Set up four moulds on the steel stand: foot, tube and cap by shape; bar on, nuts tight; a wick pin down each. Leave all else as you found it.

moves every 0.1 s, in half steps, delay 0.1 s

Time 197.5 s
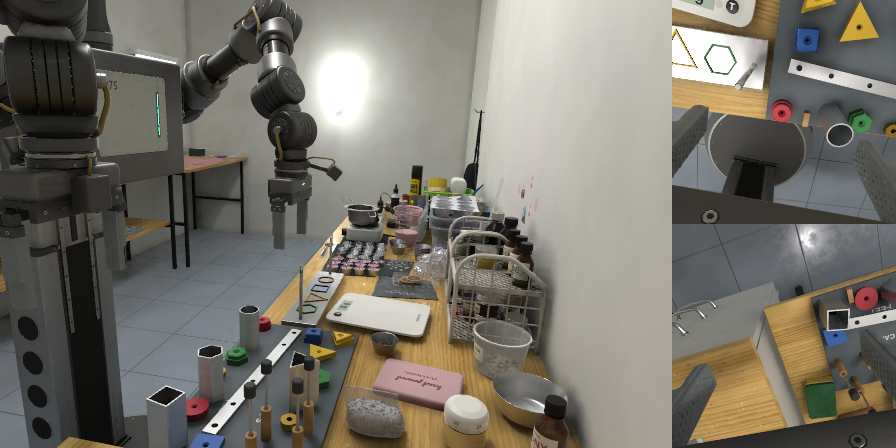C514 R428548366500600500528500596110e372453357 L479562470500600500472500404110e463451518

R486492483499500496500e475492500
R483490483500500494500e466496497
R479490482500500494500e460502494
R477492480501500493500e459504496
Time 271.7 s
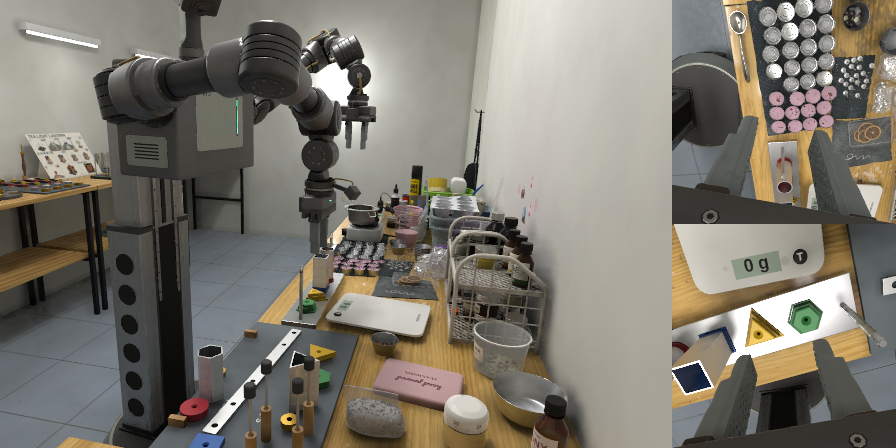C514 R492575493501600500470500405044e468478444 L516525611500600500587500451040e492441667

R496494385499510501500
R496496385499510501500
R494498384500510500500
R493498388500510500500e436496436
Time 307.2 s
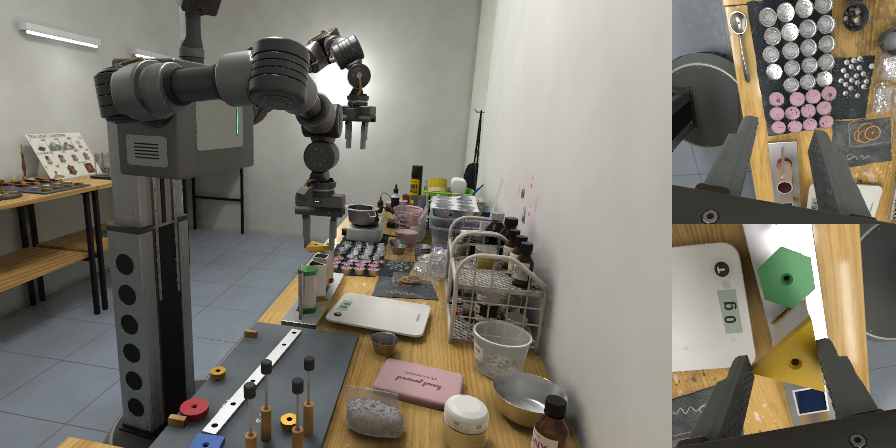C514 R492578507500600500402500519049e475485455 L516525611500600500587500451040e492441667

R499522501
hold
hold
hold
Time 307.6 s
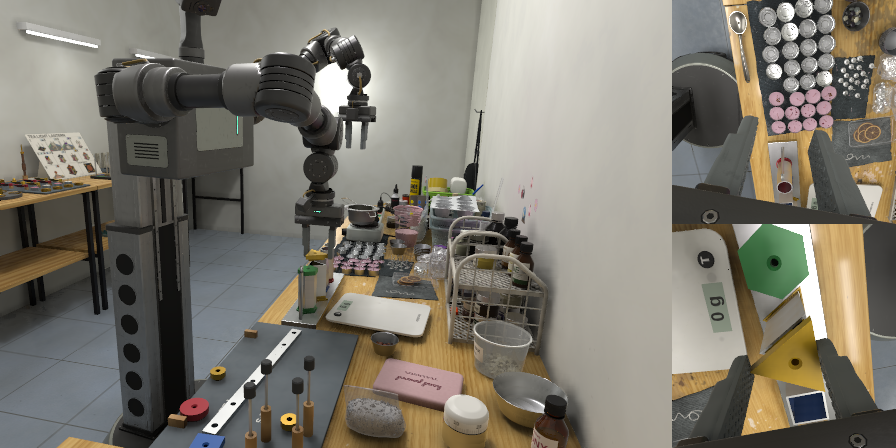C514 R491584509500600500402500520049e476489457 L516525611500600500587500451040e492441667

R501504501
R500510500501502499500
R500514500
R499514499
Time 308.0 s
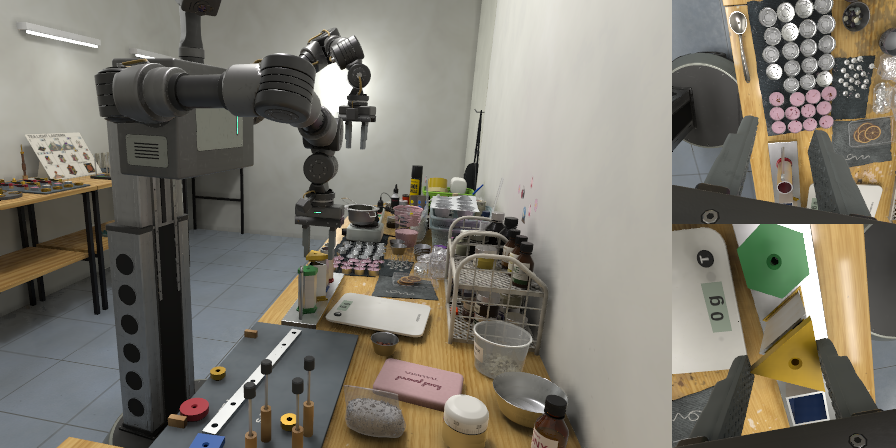C514 R492585510500600500402500521049e476490457 L516525611500600500587500451040e492441667

R500514500
R500514500
R500510500
R500502500
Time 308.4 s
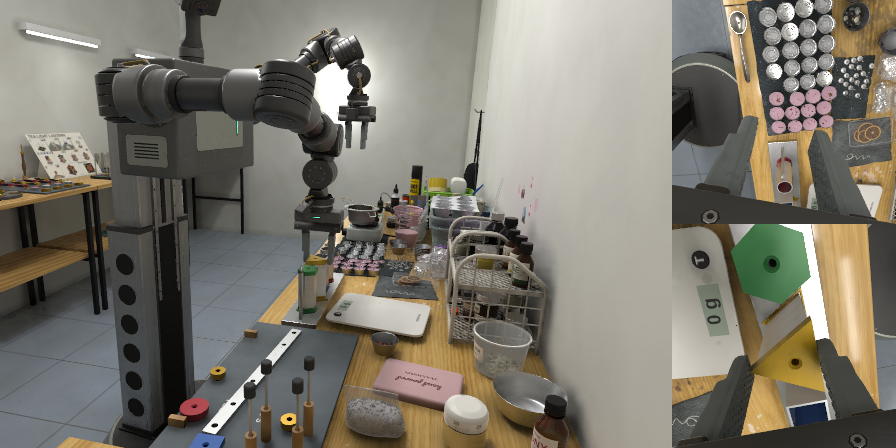C514 R491588510500600500402500521049e476493457 L516525611500600500587500451040e492441667

hold
hold
hold
R500500500500500500510
hold
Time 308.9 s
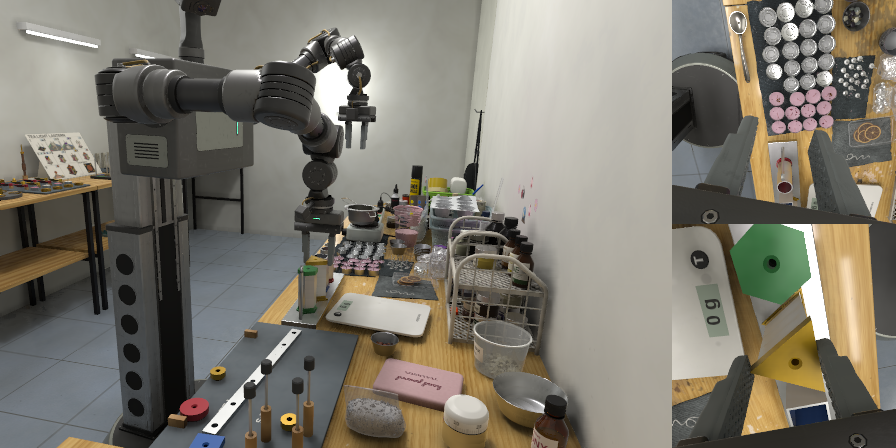C514 R492588510500600500402500521049e476492457 L516525611500600500587500451040e492441667

hold
hold
R499488499
R499468499
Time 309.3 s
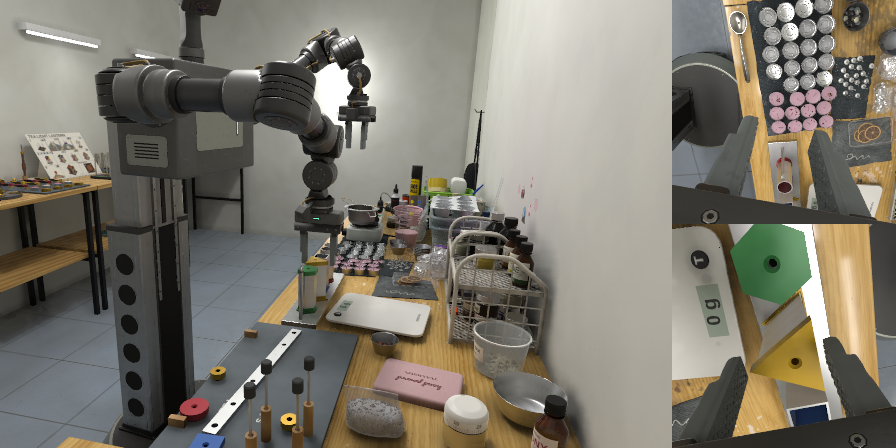C514 R491587510500600500402500521059e476492457 L516525611500600500587500451040e492441667

R497446492500502500500e493452490
R490428476500506500500e483432475
R480436449500514500500e470426456
R467460419499522501500e456446428
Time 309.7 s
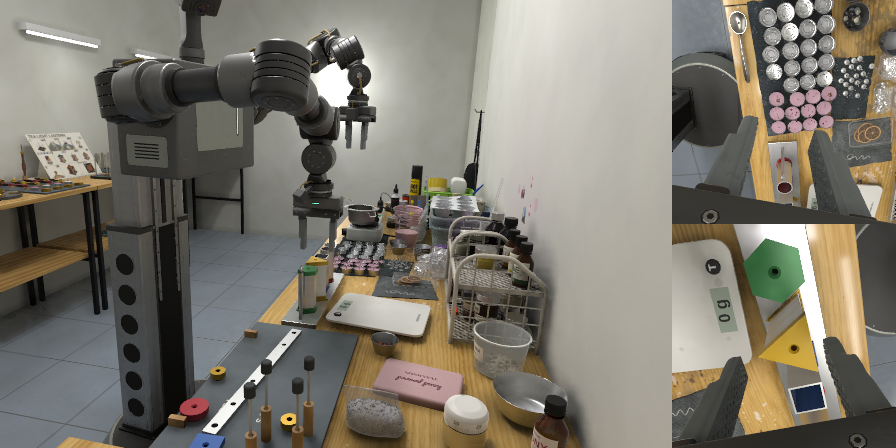C514 R490576506501600500403501524059e475484454 L516525611500600500587500451040e492442667

R462488400500526503500e446478415
R459504391501528501500e436498405
R459510391500528500500
R457512393500528500500
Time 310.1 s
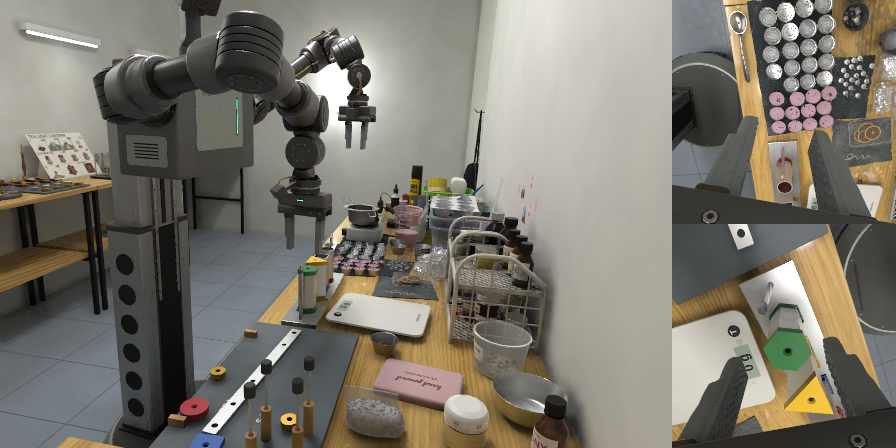C514 R483574487500600501409500541059e464477438 L516525611500600500587500451040e492442667

R457514395499528501500
R459516394499530501500
R459520397500528500500e414514428
R462522397500528500500e408522431
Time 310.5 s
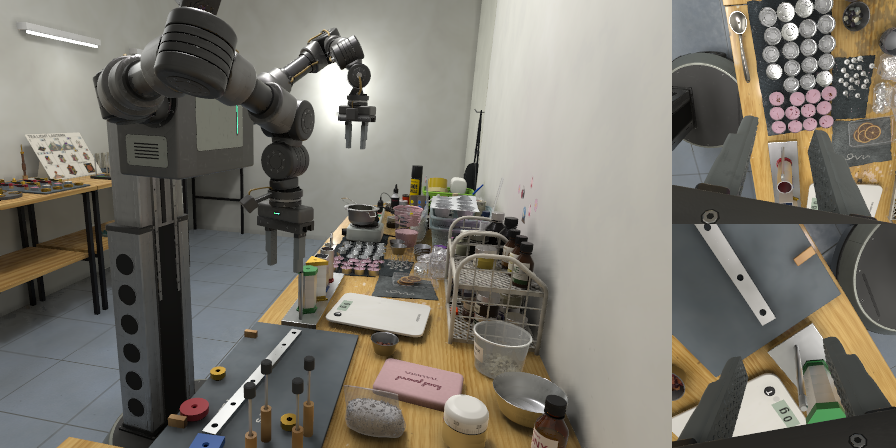C514 R474577465500600500419500559059e448480421 L516525611500600500587500451040e492441667

R460522395500528500500
R460524395499528501500
R459524397500528500500
R460528398499528499500
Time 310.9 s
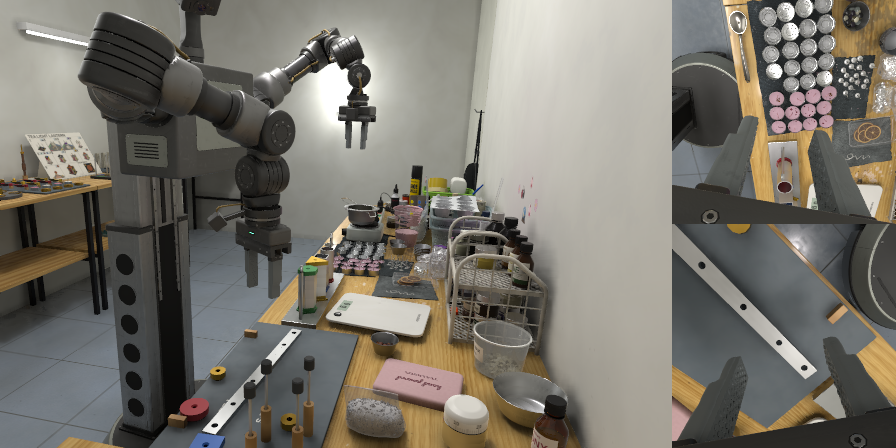C514 R467582444500600501432499573059e429485408 L516525611500600500587500451040e492441667

R462530397499528499500
R462532397499528501500e426514477
R460532398499528501500
R463534401500526500500
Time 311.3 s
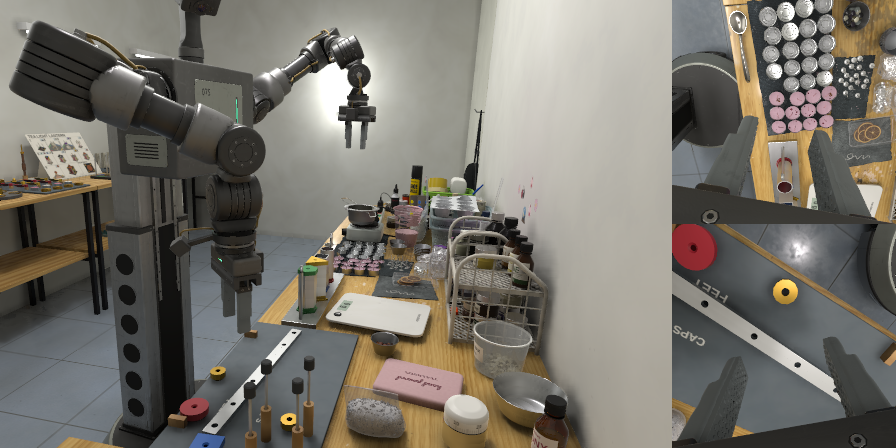C514 R459588423500600501448499585059e412489401 L516525611500600500587500451040e492441667

R462540402500526500500
R463548404499526499500
R469550421497522500500
R479550448499514501500
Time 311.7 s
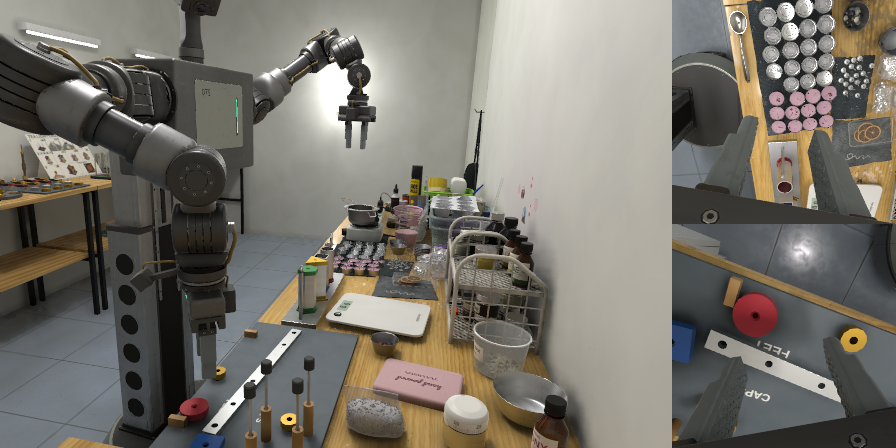C514 R450598402500600501466499594059e400495399 L516525611500600500587500451040e492441667

R491538475500506500500
R497520492
hold
hold
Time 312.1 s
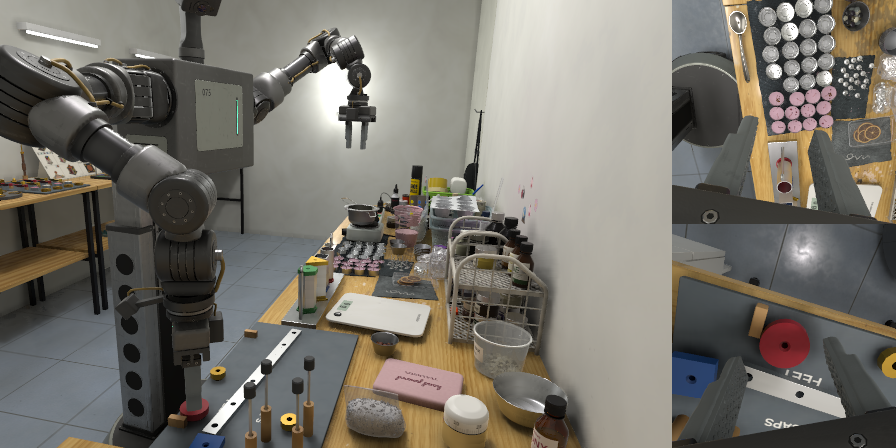C514 R449603398500600501469499595059e400497399 L516525611500600500587500451040e492441667

hold
hold
hold
R501498501
R501498501
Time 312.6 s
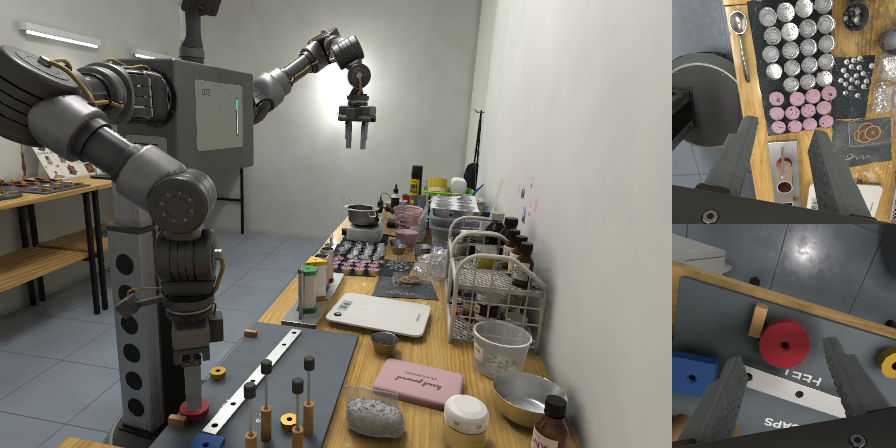C514 R449603398500600501468499595059e400497399 L516525611500600500587500451040e492441667

hold
hold
R500520500500502500497
R499536501
R497542500
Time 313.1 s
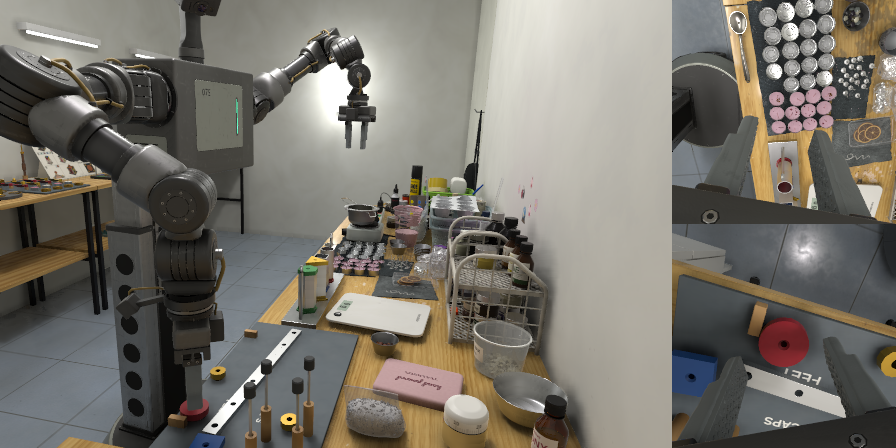C514 R449604398500600501469499595059e400498399 L516525611500600500587500451040e492441667

R499534499499500499500
R500520500
hold
hold
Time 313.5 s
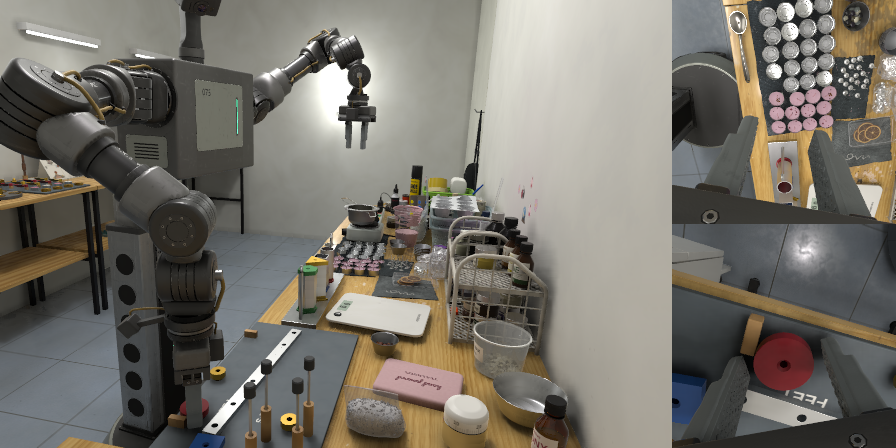C514 R449611398500600500469500595056e402501400 L516525611500600500587500451040e492441667

R500500500
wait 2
R500500500500500500460
R500498500500500500460
R500498500500500500460
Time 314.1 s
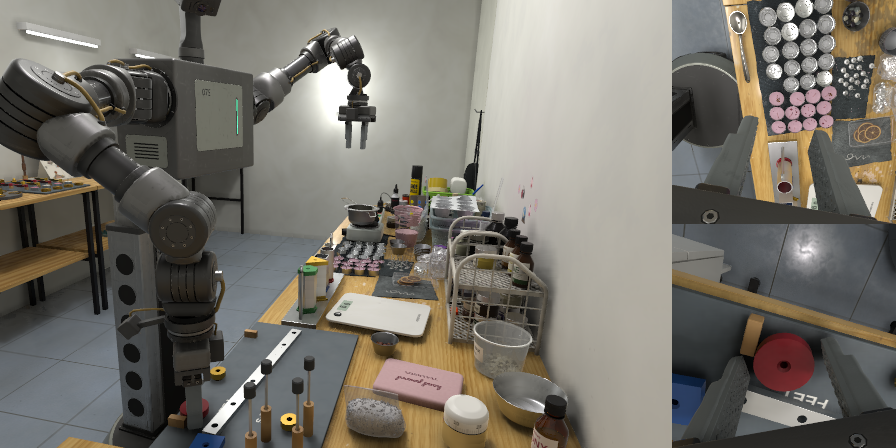C514 R449611398500600500469500595056e402501400 L516525611500600500587500451040e492441667

R500500500500500500460
R500500500500500500490
R500500500500500500490
R500496500500500500490
R500476500
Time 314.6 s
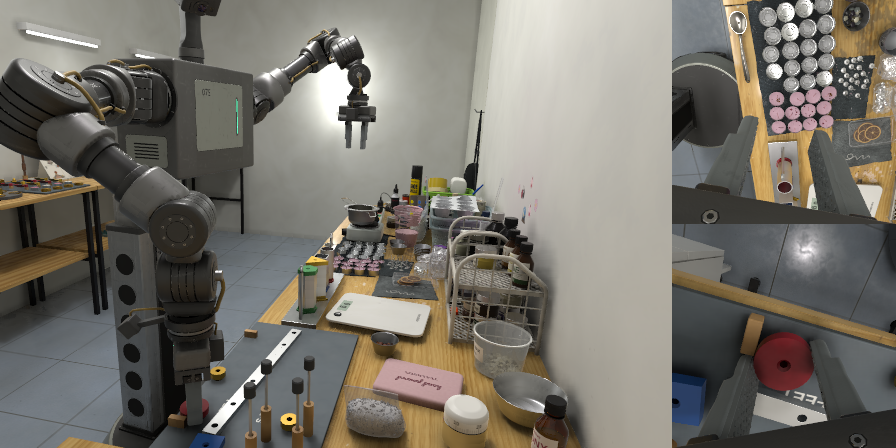C514 R449611398500600500469500595040e402501400 L516525611500600500587500451040e492441667

R500450503
R503420508
R506402520500498500500e479456496 Le501500499
R517412551499492501500
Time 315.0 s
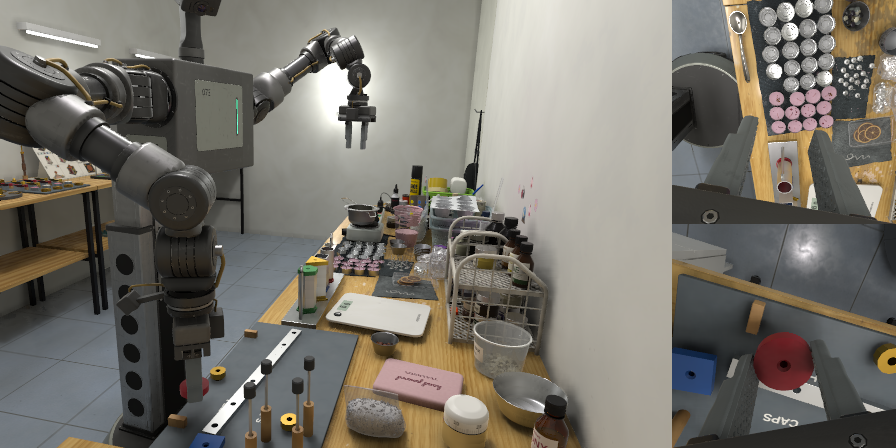C514 R450597400501600500469500595040e398495399 L516525611500600500587500451040e492441667

R526436582500488503500
R536454603501486501500
R537462607501484501500
R537468610500484500500e571480514
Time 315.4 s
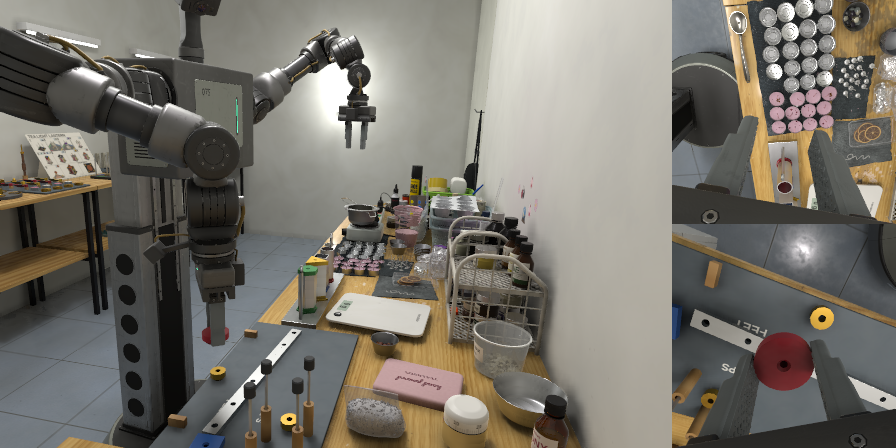C514 R455587416500600500461500592040e402491399 L516525611500600500587500451040e492441667

R537472610500484500500e582476520
R536474612501484501500e586480524
R537474613503484500500e592480532
R538476612503484500500
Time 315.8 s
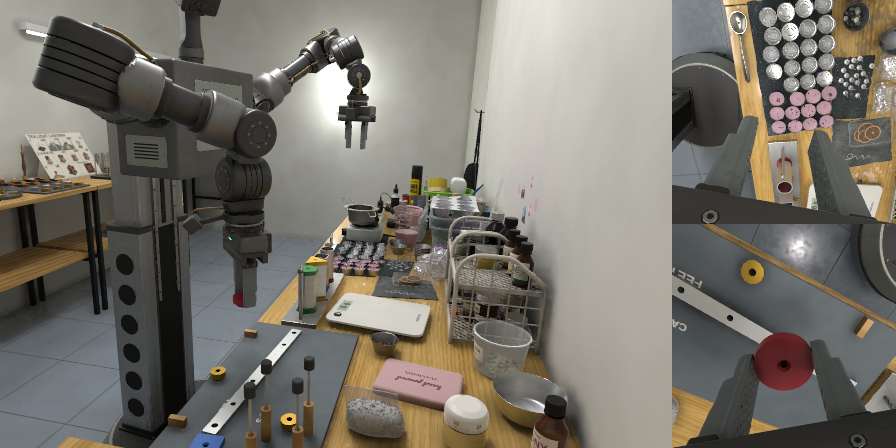C514 R462581438500600499451501587040e418487403 L516525611500600500587500451040e492442667

R538478612500484500500
R537480613500486500500
R537480613500486500500
R537480613503484500500e599468579
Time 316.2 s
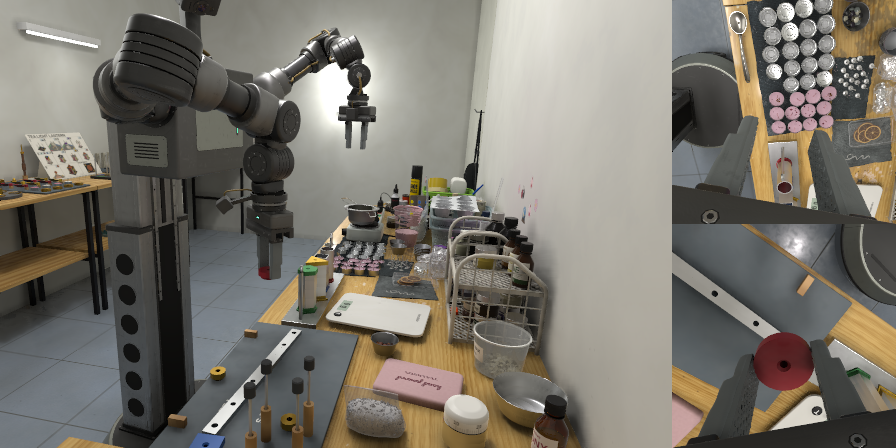C514 R470576461500600499442501582040e438484413 L516525611500600500587500451040e492441667

R536482612501484501500e595458586
R537482610500484500500e589466595
R537484613500484500500e582480596
R537486613501484499500e572488597
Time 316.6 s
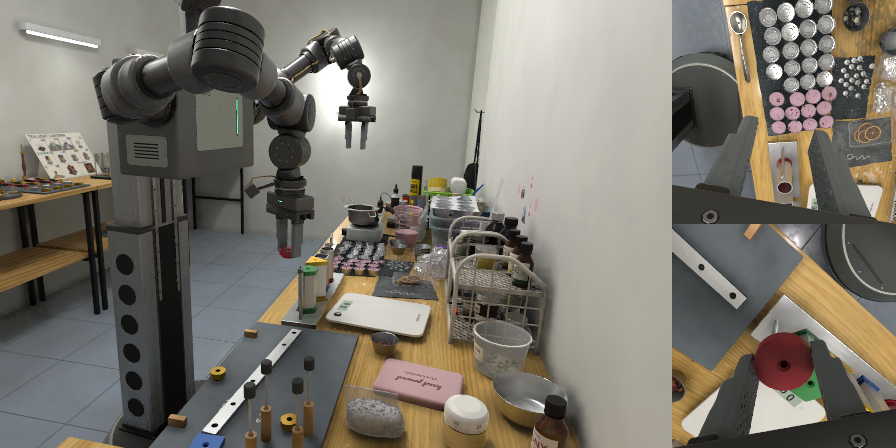C514 R477573484500600499433500575040e458478430 L516525611500600500587500451040e492442667

R537488613503484500500e564492597
R537490613500484500500e560496602
R537490613500484500500e552496606
R537492613500484500500e545500607
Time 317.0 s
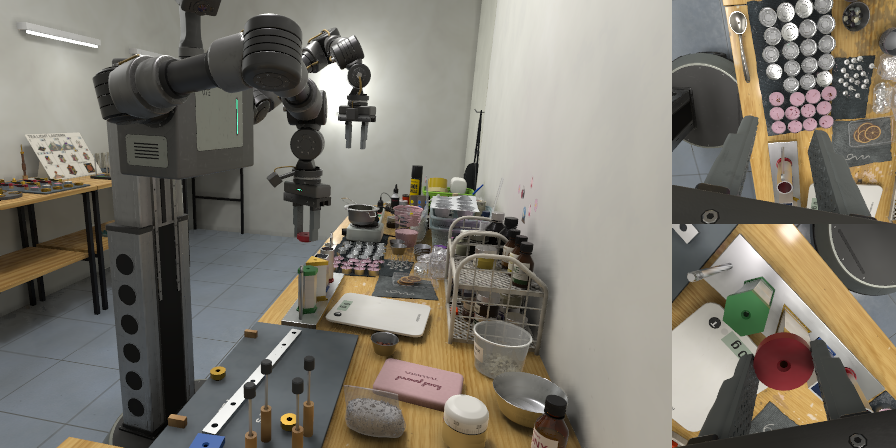C514 R486570510500600499425500566040e474475456 L516525611500600500587500451040e492441667

R538494612501484499500e536496603
R538500612501484499500
R537508607501486499500
R530532595500488500500
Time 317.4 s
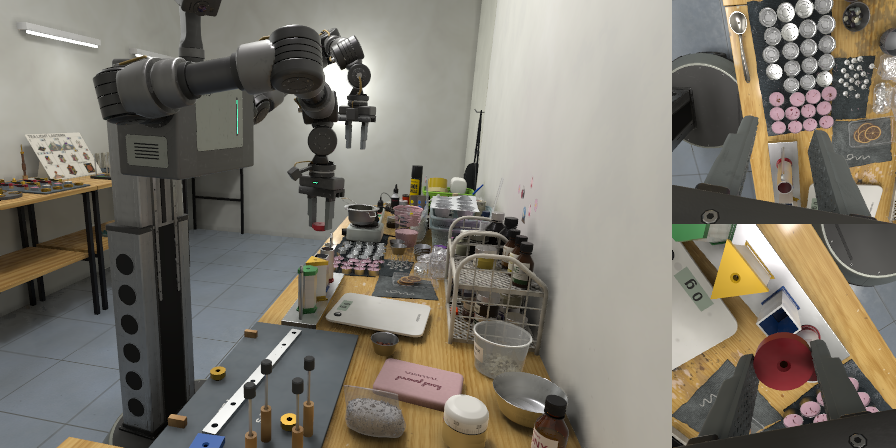C514 R493570532500600500418500557040e481476478 L516525611500600500587500451040e492442667

R524554575500490500500
R514566540501494499500
R507562513
R500540497
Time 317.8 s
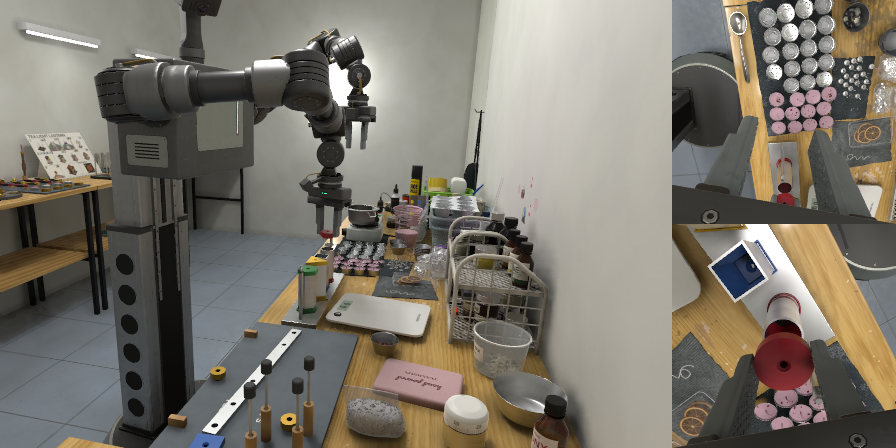C514 R497582543500600500415500553040e483486490 L516525611500600500587500451040e492442667

hold
R499500499
hold
hold
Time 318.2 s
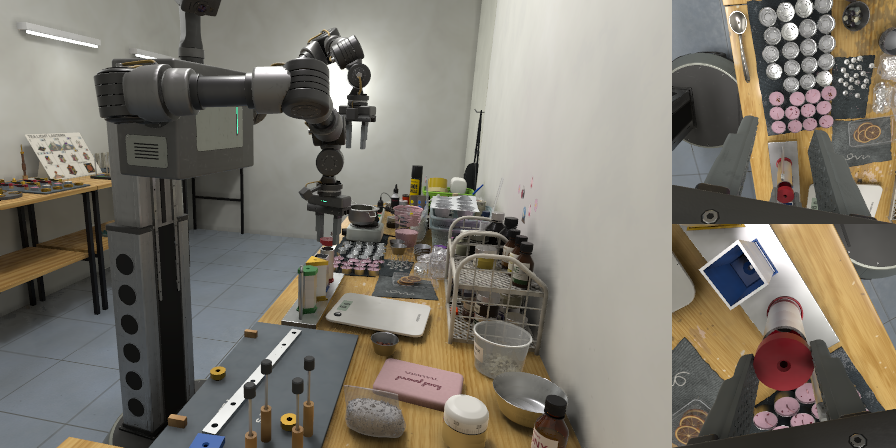C514 R497584542500600500415500553040e483487489 L516525611500600500587500451040e492442667

R500506500
R499514499
R497516500
R499512501e500500508
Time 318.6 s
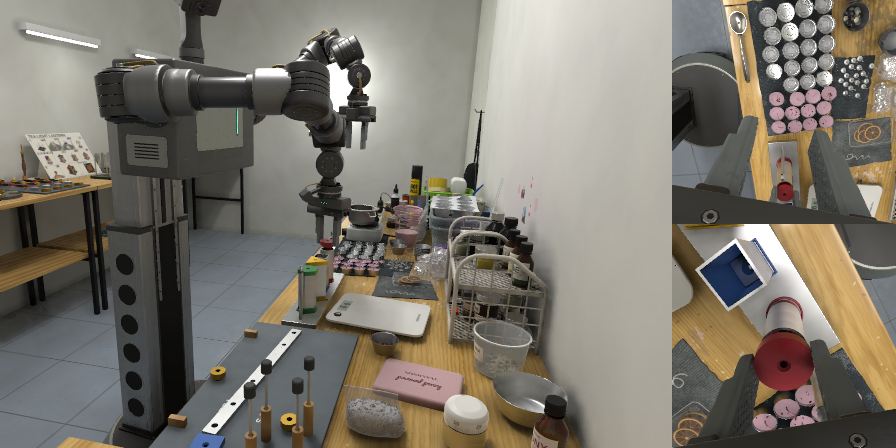C514 R497586542500600500415500553040e483489490 L516525611500600500587500451040e492442667

R500514500e500500508
R500514500e500506506
R499510499e500508500
Re500504497
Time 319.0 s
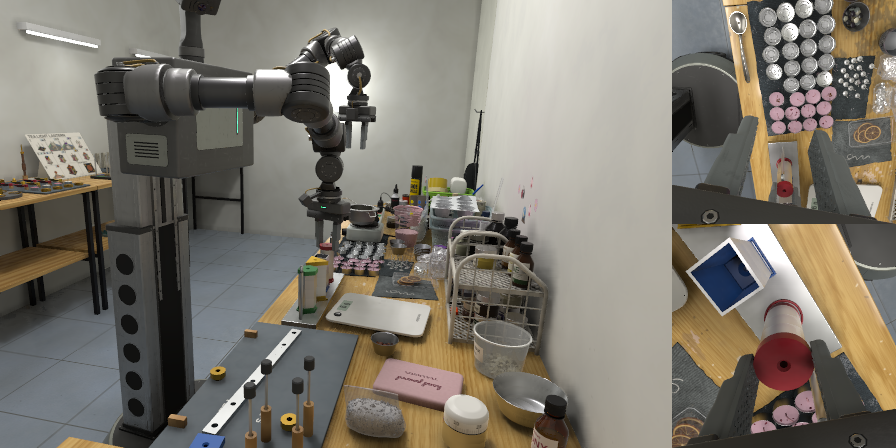C514 R496588543500600500415500553040e483489491 L516525611500600500587500451040e492441667

hold
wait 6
R499500499500500500513
hold
hold
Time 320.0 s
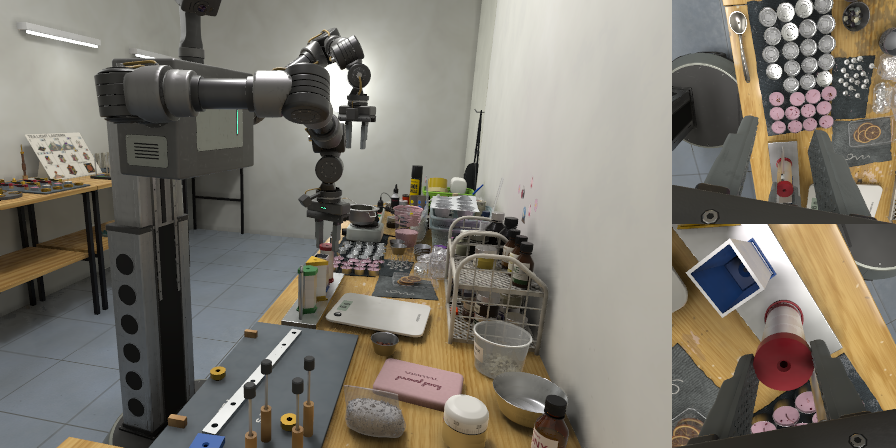C514 R496588542500600500415500553040e483490490 L516525611500600500587500451040e492442667

R500500500
hold
hold
R500488500
R500466500
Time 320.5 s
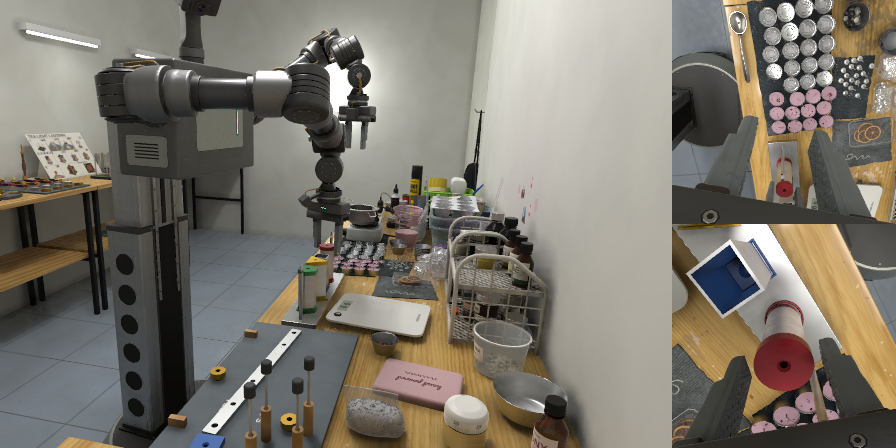C514 R496588542500600500415500553053e483490490 L516525611500600500587500451040e492442667

R496444484499498501500
R489434460499496501500
R483442429496496501500
R476464402496494501500
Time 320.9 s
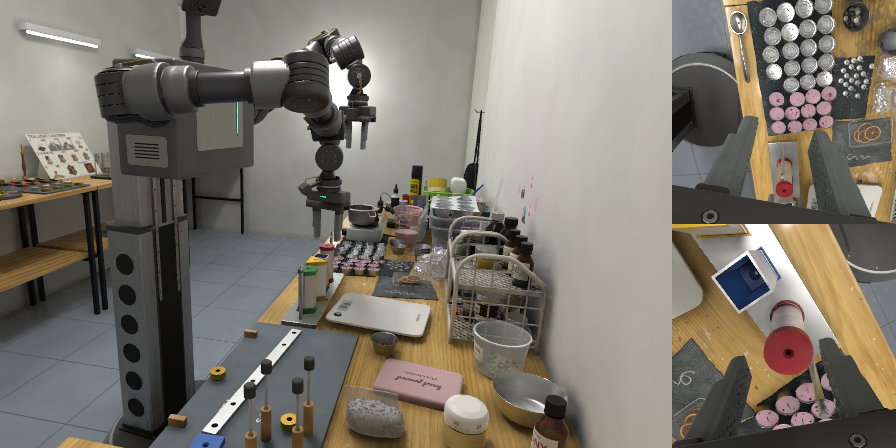C514 R495577537500600499414500552053e482480483 L516525611500600500587500451040e492442667

R473486385494492503500e479472408
R472496381496490504500
R473500383496490504500
R473502383494492503500
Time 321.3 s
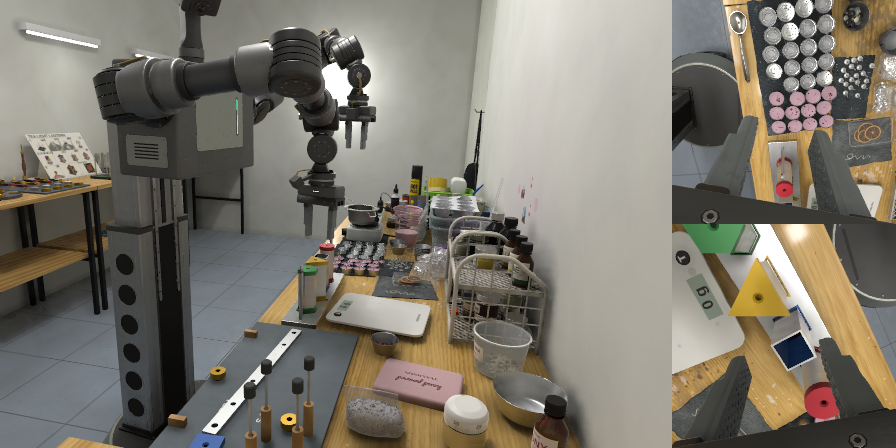C514 R490574515498600496412500547053e477476463 L516525611500600500587500451040e492442667

R473504383494492503500
R472504381494492503500e456492414
R472506384494492503500e453490419
R472508384494490503500e449494421
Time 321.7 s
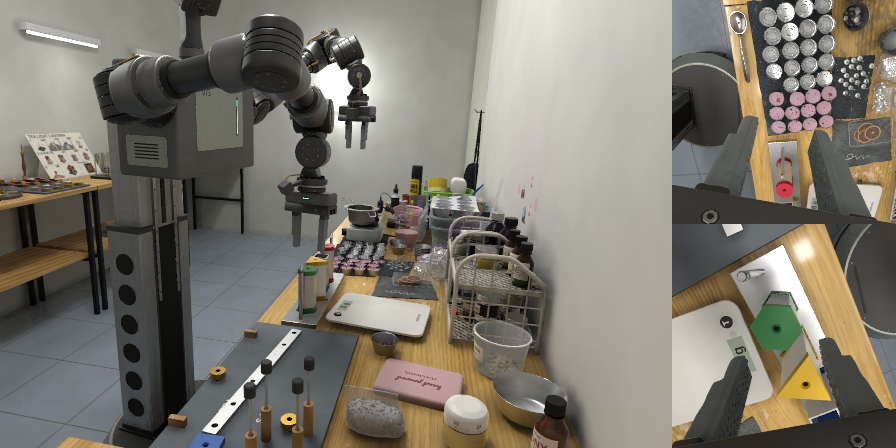C514 R485575494497600493409500542053e470476449 L516525611500600500587500451040e492442667

R472510384494490503500e443498421
R473510383494492503500
R474510384493492501500
R473512383493492501500
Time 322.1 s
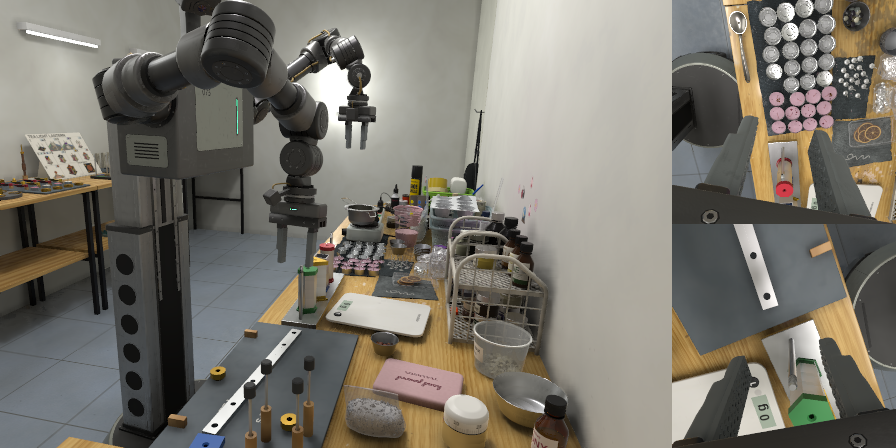C514 R480577470496599489407500536053e459475433 L516525611500600500587500451040e492442667

R472514384493492501500
R473514383494492503500e432502444
R473514383494492503500
R474514384493490501500
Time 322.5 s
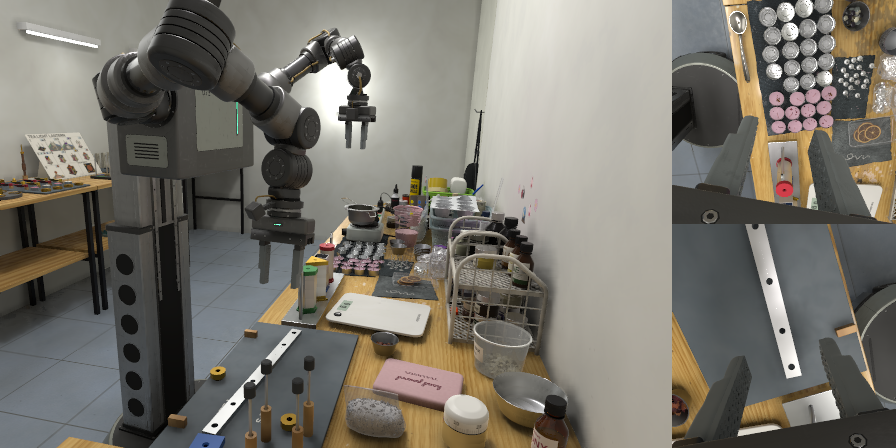C514 R474580444495599485405500530053e442477417 L516525611500600500587500451040e492442667

R473516385494490500500e421530446
R473518385494492500500
R472520384493492501500
R473520383493492501500e432532466
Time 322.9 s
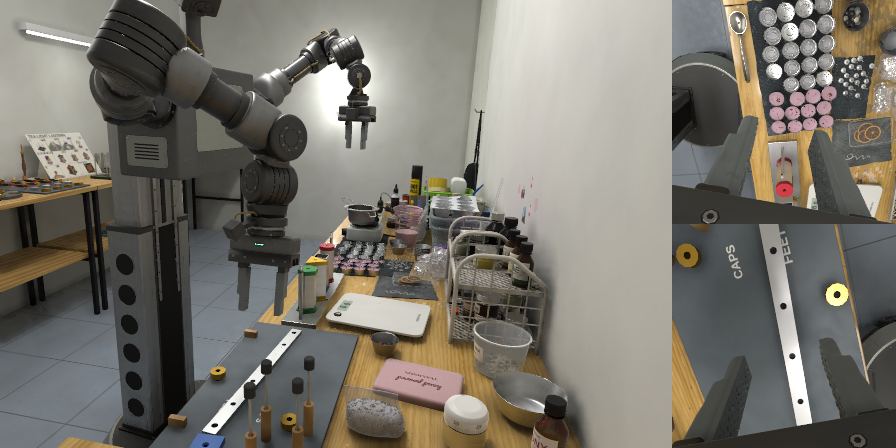C514 R469583423495598482403500524053e430481409 L516525611500600500587500451040e491442667

R474522387493492501500
R474526387493492501500e442538476
R476530388494490500500e450538482
R476536388494492500500e453542485
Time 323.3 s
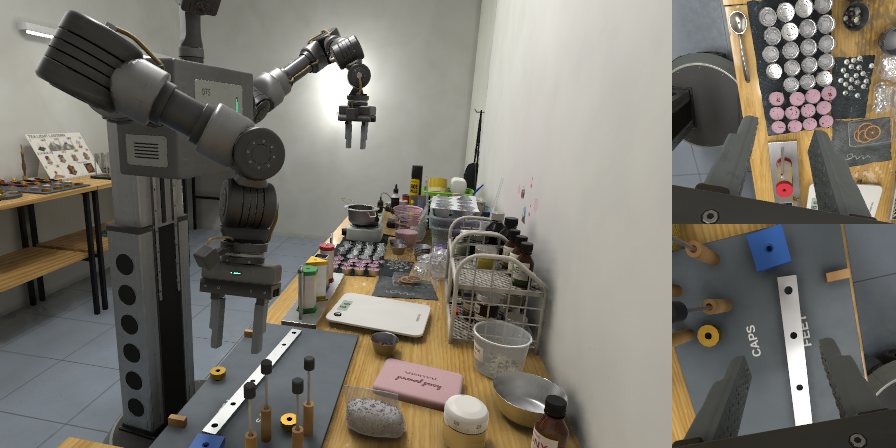C514 R464587400495597477402500519053e418487403 L516525611500600500587500451040e492441667

R479540405494492500500e470538490
R484542434
R494534466496496499500
R501518487
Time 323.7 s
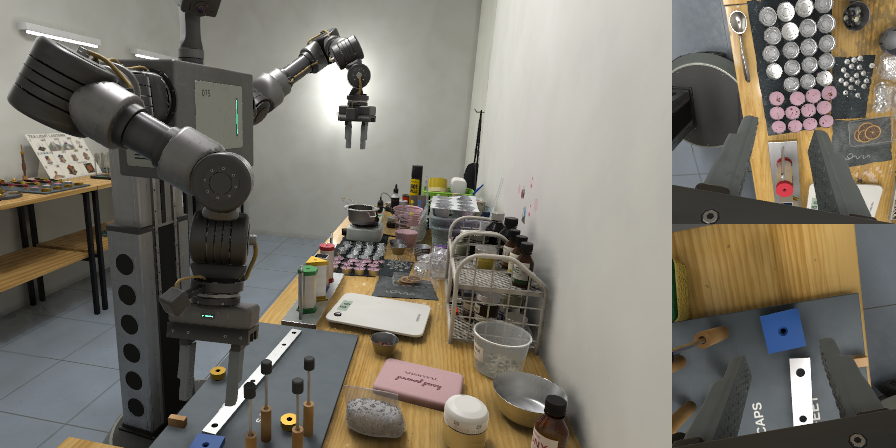C514 R459596380496597474401499514053e411496401 L516525611500600500587500451040e491442667

hold
hold
hold
hold
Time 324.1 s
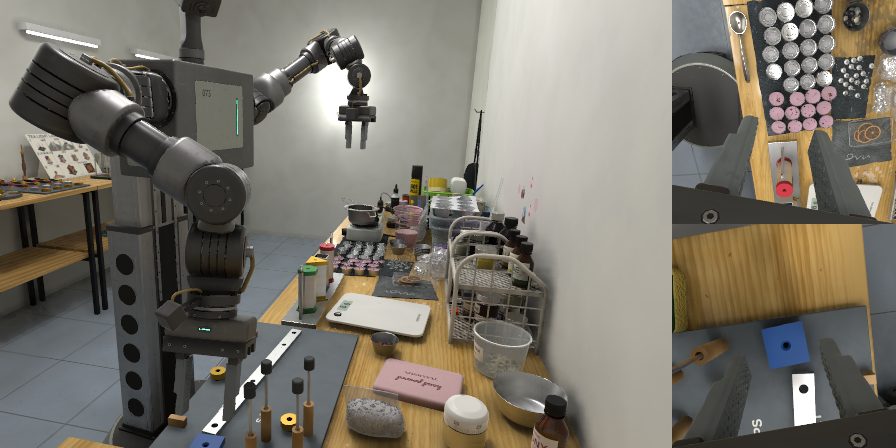C514 R459598379497596473401500513053e412496401 L516525611500600500587500451040e491442667

hold
R500516503
R500534503503502500500
R500550503
R501554501
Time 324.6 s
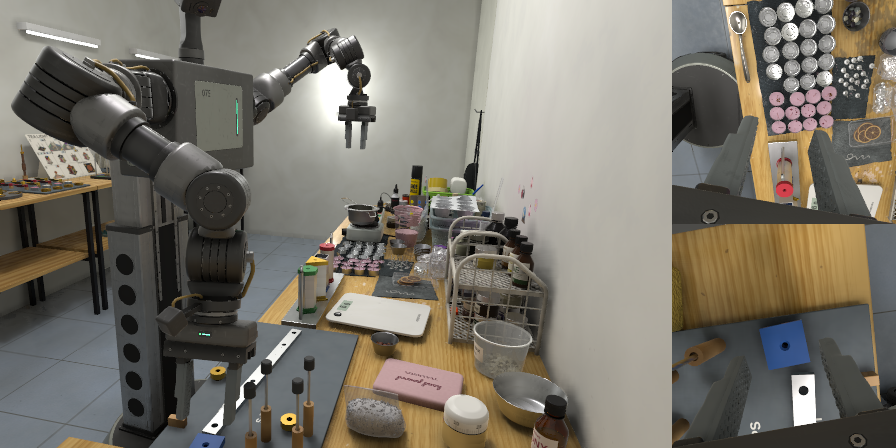C514 R459601379496596474401500513053e413498401 L516525611500600500587500451040e491442667

R500548500
R500534500
hold
R500504500
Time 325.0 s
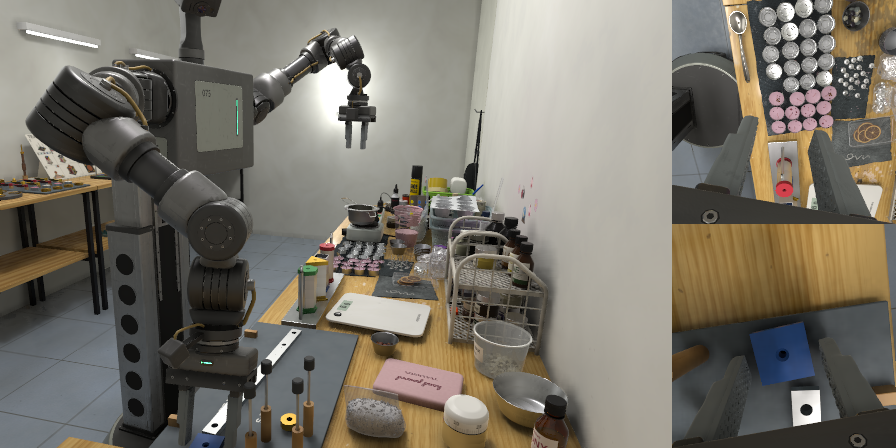C514 R459610379496597474401500514053e416503403 L516525611500600500587500451040e491442667

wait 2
R500500500500500500460
R500500500500500500460
R500500500500500500460
hold
